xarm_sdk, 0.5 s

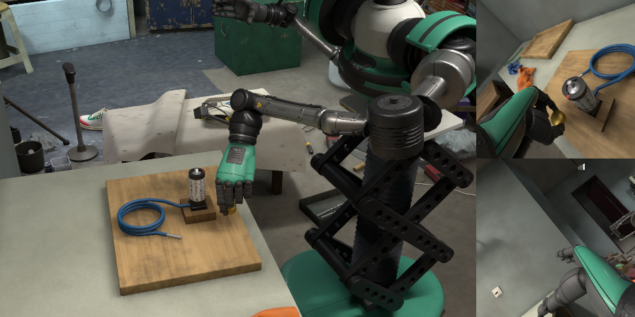R 267 -433 1093, 77 63 0, 59 -72 36, 96, tips 15 -12 123, 21 106 124, 4 106 125, -13 107 122, -28 104 102. L 533 153 867, 0 0 -100, -64 -77 0, 13, tips 15 -27 124, 16 -66 124, 7 -44 70, -10 -40 61, -21 -39 55. Base. Camera 920 1068 1583, -35 -78 -52, -91 41 0
right.set_servo_cartesian([266.7, -432.9, 1093.3, 90.6, -69.2, 128.8])
right.set_gripper_position(850)
right.move_thumb(14.9, -12.0, 123.1)
right.move_index(21.1, 105.6, 124.2)
right.move_middle(3.9, 106.3, 125.3)
right.move_ring(-12.6, 106.7, 121.6)
right.move_little(-28.1, 104.4, 102.2)
left.set_servo_cartesian([532.5, 153.3, 866.5, 179.7, 0.1, -39.7])
left.set_gripper_position(112)
left.move_thumb(15.1, -27.3, 123.5)
left.move_index(15.8, -66.0, 124.4)
left.move_middle(6.5, -44.0, 69.5)
left.move_ring(-9.8, -40.0, 61.5)
left.move_little(-20.7, -39.3, 55.3)
base.move(0.0, 0.0, 0.0)

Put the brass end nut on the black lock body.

right.set_servo_cartesian([266.6, -433.3, 1093.0, 90.5, -69.2, 128.9])
left.set_servo_cartesian([535.9, 127.4, 922.3, 180.2, 0.7, -17.5])
left.set_gripper_position(0)
left.move_thumb(16.8, -40.9, 120.2)
left.move_index(17.5, -50.7, 120.2)
left.move_middle(6.6, -44.1, 63.6)
left.move_ring(-9.7, -41.4, 56.9)
left.move_little(-21.2, -40.4, 52.2)
base.move(0.0, -0.2, 0.0)
